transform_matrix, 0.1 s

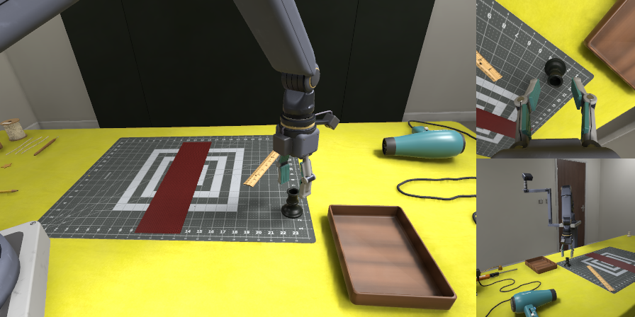R 594 128 842, 0 0 -100, 9 -100 0, 52. Camera 283 -235 1192, 38 77 -51, 88 -48 -6
matrix: 0.996 0.090 0.001 0.594 0.090 -0.996 -0.002 0.128 0.001 0.002 -1.000 0.842; gripper: 0.052

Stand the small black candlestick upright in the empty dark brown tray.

matrix: 0.996 0.091 0.003 0.594 0.091 -0.996 -0.003 0.128 0.003 0.003 -1.000 0.843; gripper: 0.058
